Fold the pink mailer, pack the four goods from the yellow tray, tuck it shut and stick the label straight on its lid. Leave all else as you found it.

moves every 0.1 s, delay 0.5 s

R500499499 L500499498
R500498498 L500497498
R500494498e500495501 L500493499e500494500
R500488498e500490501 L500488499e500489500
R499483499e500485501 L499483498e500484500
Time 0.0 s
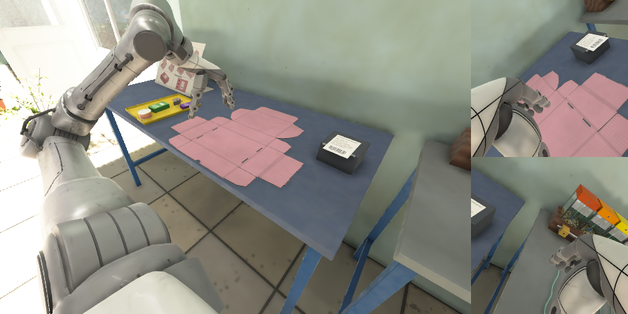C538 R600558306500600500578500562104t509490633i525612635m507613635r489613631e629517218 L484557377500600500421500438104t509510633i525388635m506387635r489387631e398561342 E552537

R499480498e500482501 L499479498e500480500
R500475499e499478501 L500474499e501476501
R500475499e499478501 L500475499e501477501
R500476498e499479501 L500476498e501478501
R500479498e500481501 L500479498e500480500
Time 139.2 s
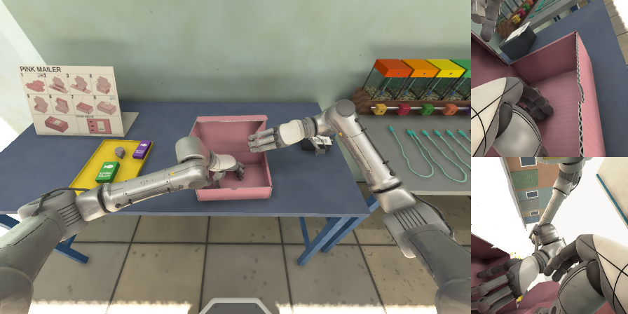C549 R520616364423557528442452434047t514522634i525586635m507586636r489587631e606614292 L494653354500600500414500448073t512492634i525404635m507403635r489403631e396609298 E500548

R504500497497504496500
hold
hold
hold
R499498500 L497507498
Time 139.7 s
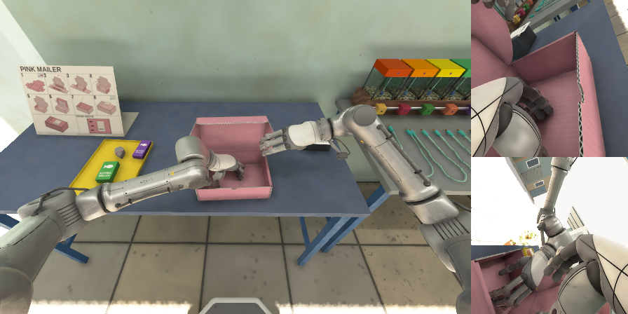C549 R531616359442574533421458455053t513517634i525586635m507586636r489586631e620608285 L494653355500600500414500448073t512492634i525404635m507403635r489403631e396609298 E500548

R499492500e499492501 L497501498e500495497
R499484500e499483501 L497492498e500486497
R499476499e499478501 L498481498e500479499
R499472497e499477502 L499472498t500501500e500476502
R500473498e499477503 L500472499e501476503
R500477499e499478502 L500477499e502478502
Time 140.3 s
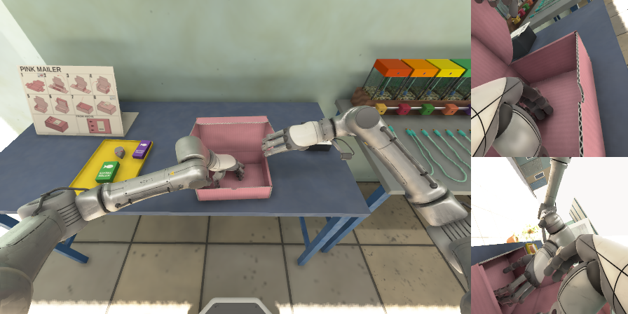C549 R532616359445577533418460459053t513516634i525586635m507586636r489586631e622607284 L494653355500600500414500448073t512492634i525404635m507403635r489403631e396609298 E500548

R499479499e498479502 L500479499e502479501
R499479499e498480501 L499479499e501479501
R499480499e498480501 L499479499e501479501
R499480499e498480501 L499480499e502479501
R499484499e498481500 L500484499e503481500
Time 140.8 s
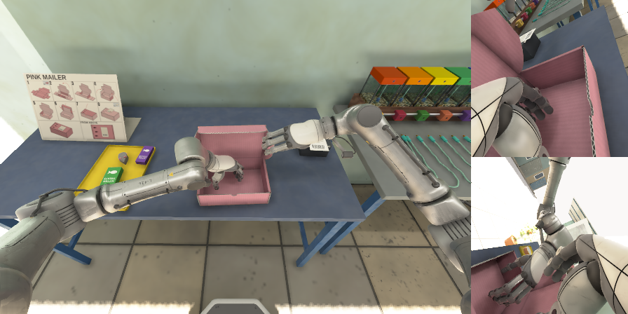C549 R532614358446577533418460459053t513516634i525586635m507586636r489586631e623606284 L493654354500600500414500448074t511494634i525404635m507404635r489403631e395609297 E500548

R500491499e498488500 L500491499e502488500
hold
hold
R499499499
hold
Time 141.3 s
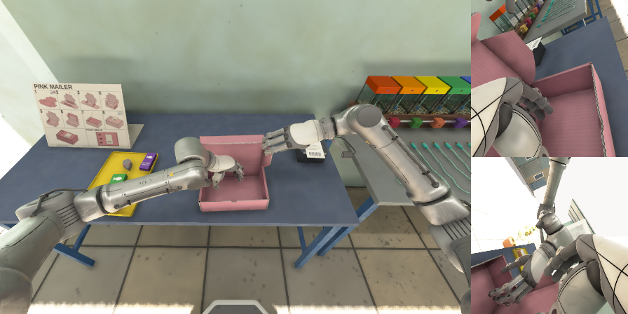C549 R532614358445577533418460459053t513516634i525586635m507586636r489586631e623606284 L493654354500600500414500448074t511494634i525404635m507404635r489403631e395609297 E500548

Li500501500m500501500r500501500
R503499497 L496498495500498500500t501496500i500505500m500504500r500505500
R508500496 L491496490500495500500t501493500i500508500m500508500r500508500
R516500495 L482493481500490500500t502490500i500510500m500510500r500510500
R523501493t500501500i500499500m500499500 L473491473500486501500t501496500i500505500m500505500r500505500
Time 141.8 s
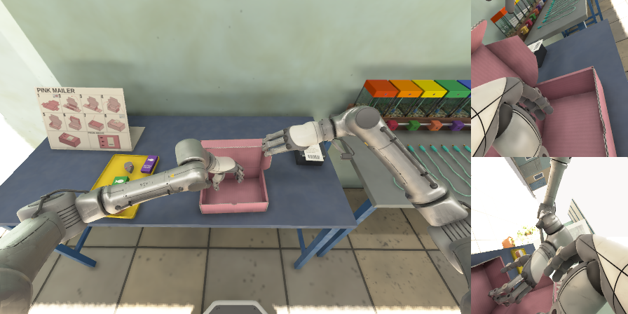C549 R532616358445577533418460459053t513516634i525586635m507586636r489586631e622607283 L493656354500600500414500448074t511494634i525404635m507404635r489403631e396610297 E500548

R524501493498501501500r500497500 L469491473500483500500t501496500i500505500m500505500r500505500
R520502495495503502500t500506500i500497500m500498500 L468493478500481500500t501497500
R513503500491506503500t500502500i500498500m500498500r500499500 L468497486500481501500t500497500m500501500
R507503503487508504500t500503500i500498500r500499500 L468499494500481501500t500501500m500501500
R503503505485509504500t500499500 L468500498500480501500t500501500
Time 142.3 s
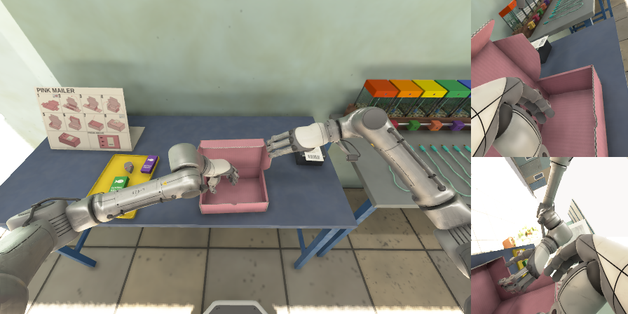C549 R537616357445577533418460459053t513516634i525586635m507586636r489587631e624606281 L488654348500600500420500440057t513486634i525413635m507413635r489412631e392611292 E500548

R501503505484510505500 L469500498500480500500t500496500i500503500m500502500
R502503505484510505500 L470500498500481500500t500498500i500500501m500501500
R503503504485510505500 L470499498500481501500i500499500m500499500
R503504504485510505500 L469500499500481501500m500499500
R503505505485510505500 L470500501500481501500
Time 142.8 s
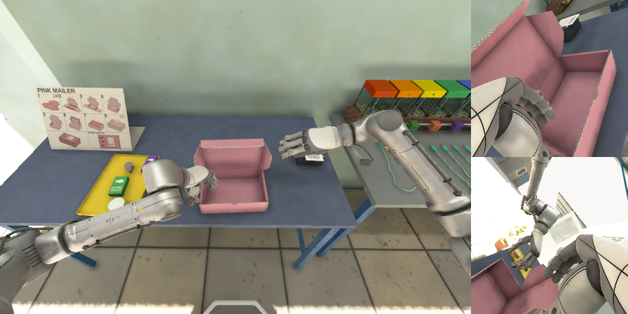C549 R545618357444579526417450474047t514520634i525583635m507584635r489584631e628606276 L471651341500600500445500416052t513484634i525416635m507416635r489415631e383616276 E500548

R502505505485510505500e501499499 L472501505500480501500
R503505505485510505500 L474501511500480501500
R504506505485510505500 L477501517500481501500
R504506505485510505500 L479501521500481500500
R504506505485510505500 L480501523500480500500
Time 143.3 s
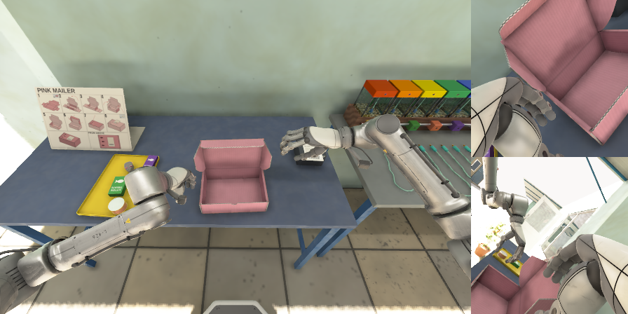C549 R547620359440579513421439505048t513519634i525583635m507583635r489584631e628607275 L455651340500600500478500402050t513482634i525416635m507416635r489415631e380620265 E500548

R505507505485510504500 L480501524500480501500e512503515
R505507504484510504500 L480501523500481501500
R504507503484510505500 L480501523501481501500
R504508503485510505500 L480501523501481501500
R505508504485510505500 L480501523500481500500
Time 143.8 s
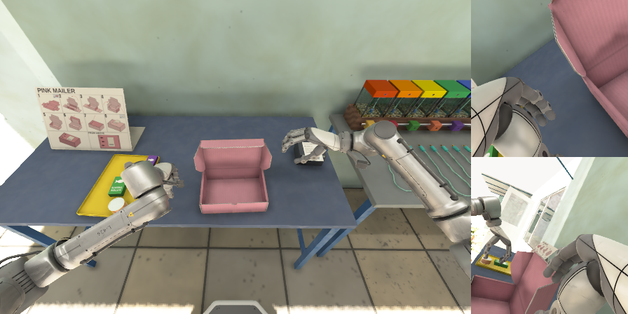C549 R548624362434575502430438537048t513519634i525583635m507583635r489584631e629608273 L442652348500600500514500401050t513482634i525416635m507416635r489415631e382623263 E500548

R505508504485510505500 L479500523500481500500
R505508503485510505500 L479501523500480501500
R505509502485510505500e505495498 L480501523501480501500
R505509502485510505500 L480501523501481501500
R505509502485510505500 L479501523500481501500e513493523
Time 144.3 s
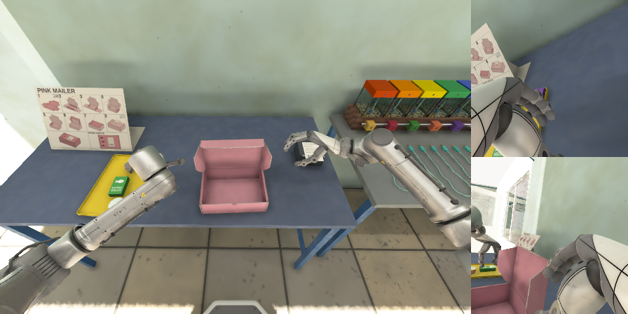C549 R551628364428569493445448565048t513519634i525583635m507583635r489584631e630607271 L432653361500600500547500412050t513482634i525416635m507416635r489415631e389625270 E500548

R505510501485510504500 L479501523500481500500
R505510501484510504500 L479500523501481500500
R505510500484510505500 L480501522501481501500
R505510500485510505500 L479501523500481501500
R505510499485510504500 L479502523500481500500
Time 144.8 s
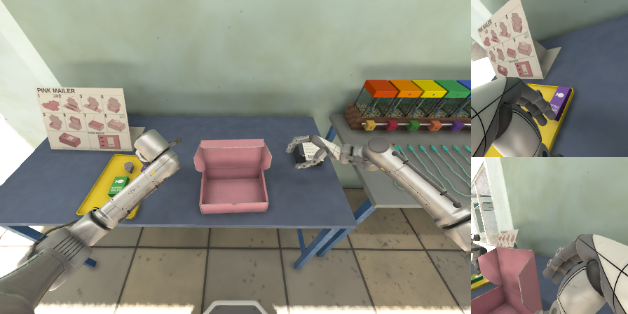C549 R553633366420559489463465586048t513519634i525583635m507583635r489584631e632606269 L421654374500600499576500434050t513482634i525416635m507416635r489415631e397625280 E500548

R504509499487509504500 L477506524501482500500
R503507499489507503500 L476511526501483501500
R501505499493504502500 L479511523501487501500
R500501499497502501500 L485509516501491500500
L491506508501495500500
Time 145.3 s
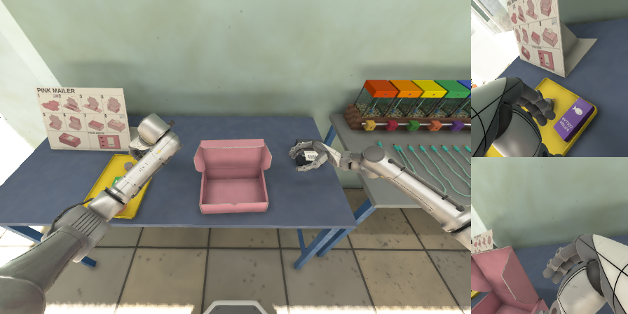C549 R556638367413548489482490598048t513519634i525583635m507583635r489584631e635602267 L409655386500600499594499465050t513482634i525416635m507416635r489415631e405620293 E500548

R500498498
R500499499500500500500
hold
hold
hold
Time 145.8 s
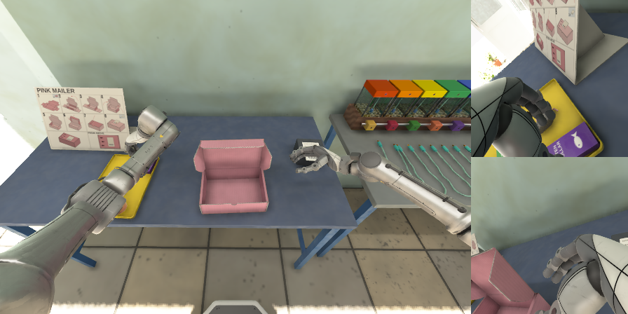C549 R557641367410542490491504600048t513519634i525583635m507583635r489584631e637600267 L399661397501600499599499489050t513482634i525416635m507416635r489415631e414611305 E500548

L499499499
R499498498 L498499498
hold
hold
hold
L499507498t500502500i500498500m500498500r500498500
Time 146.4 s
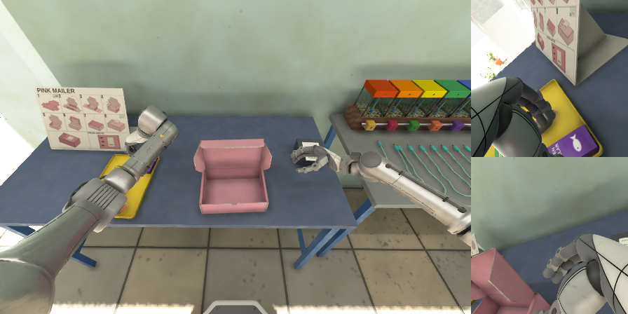C549 R557641367410542490491504600048t513519634i525583635m507583635r489584631e637600267 L399661398500600500599500490050t513482634i525416635m507416635r489415631e415611306 E500548

L499516498
L499523497
L499526498t500498500i500502500m500502500r500502500
L499524498t501494500i500506500m500506500r500506500
L499518498t501491500i500509500m500509500r500509500
L500511498t502489500i500511500m500510500r500511500
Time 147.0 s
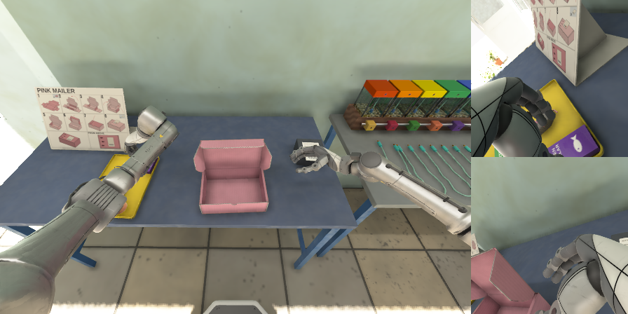C549 R557641367410542490491504600048t513519634i525583635m507583635r489584631e637600267 L399662398500600500599500490051t513482634i525415635m507416635r489415631e415611306 E500548

L500505499t502490500i500511500m500510500r500510500
L500502499t500498499i500500499m500499499r500503500
Lt500492498i499502499m500500499
Lt501490498r500499500
Lt501492499i500504500m500503500
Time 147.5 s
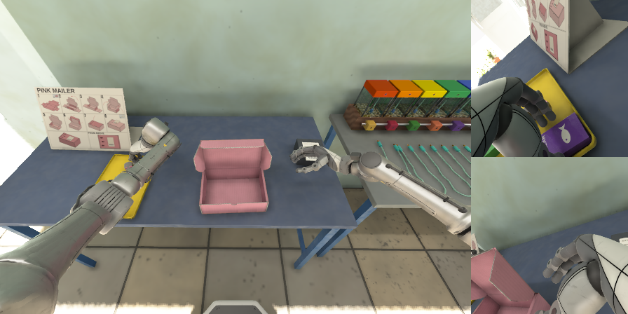C549 R557641367410542490491504600048t513519634i525583635m507583635r489584631e637600267 L398674397500600500599500489043t514479634i525419635m507420635r489419631e419613306 E500548

L499502498500500500500t500493499
Lt500493499i500505499m500504499
Lt500493499
L499502499t500492499
Lt500490498i499505499r500501500
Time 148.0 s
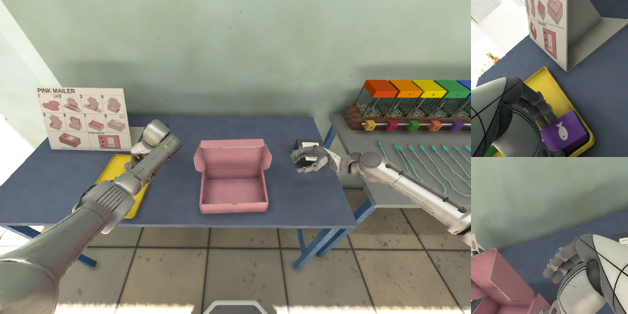C549 R557641367410542490491504600048t513519634i525583635m507583635r489584631e637600267 L398675398500600500599500489039t514477634i525422635m507421635r489424631e419613306 E500548

L499501499t501489498i499506499e499497502
L499494498t501488498m500504499
L500485498t501487498i500507499
L502471496500501500500t500489498m500504499r500502500
L505461493500502500500t500491498i500506499m500504499
L513462484500505500500t500490498i499507499
L523469475500508500500t501489498r500502499
L530479467499512500500t501489498m500504500e488517476
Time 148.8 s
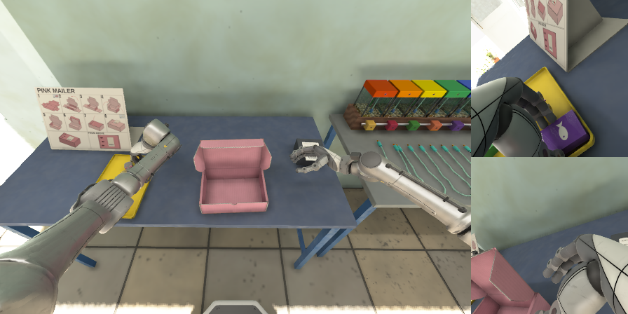C549 R557641367410542490491504600048t513519634i525583635m507583635r489584631e637600267 L398674397500600500599500490037t514476634i524423635m507422635r489425631e418612306 E500548

L535487463499515500500t501488497e489518474
L538493461499517500500t501487497i500507499m500504500e491519472
L539495460499518499500t501487497m499505499e493519473
L538496460499519499500t501487497e494516474
L538496460499519499500e495514475
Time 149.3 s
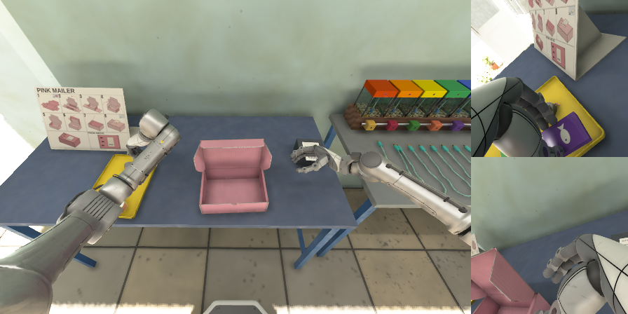C549 R557641367410542490491504600048t513519634i525583635m507583635r489584631e637599267 L404658391500600500598500482030t515472634i524426635m507425635r489426631e411616300 E500548

L538496460499519500500e496512478
L539496459499519500500e496510480
L539496459499519499500
L539497461499519499500
L541497467499519499500
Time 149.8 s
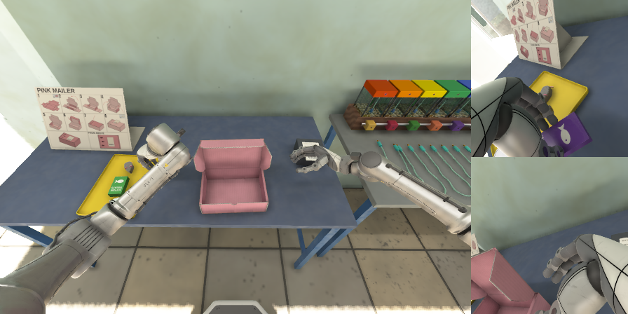C549 R557641367410542490491504600048t513519634i525583635m507583635r489584631e637600267 L424654372499600500589501453030t515472634i525426636m506426636r489427631e406626284 E500548

L544497475499519500500e507504500
L548499486499519500500e512501509
L552500495499519499500e518500516
L554499500499518499500e522498519
L554499503500518499500e524497521
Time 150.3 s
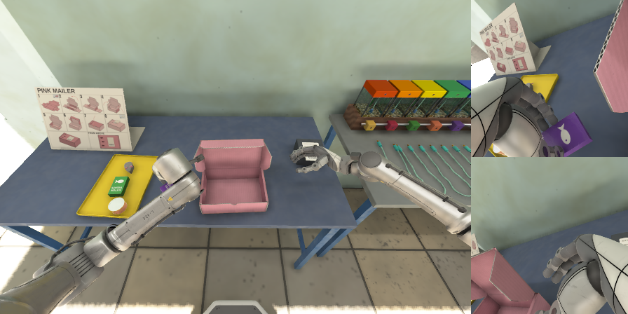C549 R557641367410542490491504600048t513519634i525583635m507583635r489584631e637600267 L445652352499600501568501426030t515472634i525427636m506426636r489427631e404632273 E500548

L553499508500516499500e527495523
L552500512500515499500e529494524
L552500516500513499500e531492525
L551501518500512499500e532490525
L547504517500511499500
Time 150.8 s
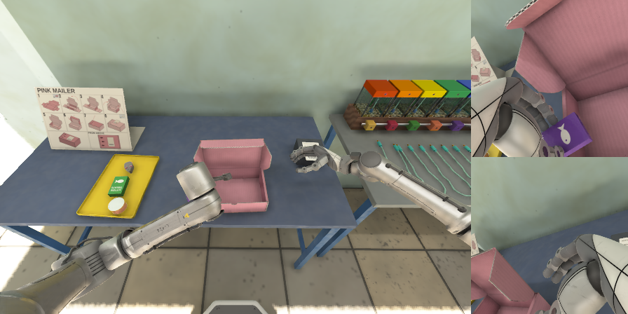C549 R557641368410542490491504600048t513519634i525583635m507583635r489584631e637600267 L470651345499600500539500408030t515472634i525427636m506426636r489427631e411633278 E500548

L540509515501510499500
L527521510501507499500
L514532505
L505538501500501499500e502505494
L501537499
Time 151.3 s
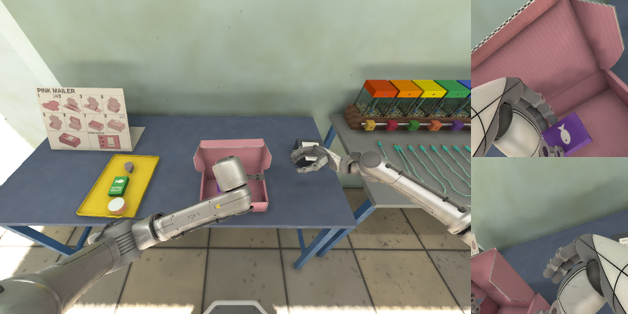C549 R557641367410542490491504600048t513519634i525583635m507583635r489584631e637600267 L498652353499600499515500401030t515472634i525427636m506426636r489427631e427629290 E500548

L499530499
L499522499
L499513499
L499506499
L499505499
